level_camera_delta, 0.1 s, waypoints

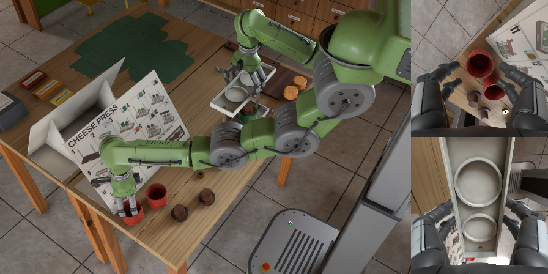R 137 954 1043, 1 100 2, 81 0 -59, 86, tips 19 -52 147, 18 50 147, -18 50 147, -18 -52 147. L -238 1105 672, 0 100 0, -16 0 99, 71, tips 19 43 147, 18 -44 147, -18 -44 146, -18 44 147. Base. Camera 1203, 0 76 65, 100 0 0

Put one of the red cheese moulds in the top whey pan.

R500515500499500500485t500520499i500469497m500469497r500533497 L500500500500500500501t500500500i500500500m500500500r500500500 B500500500
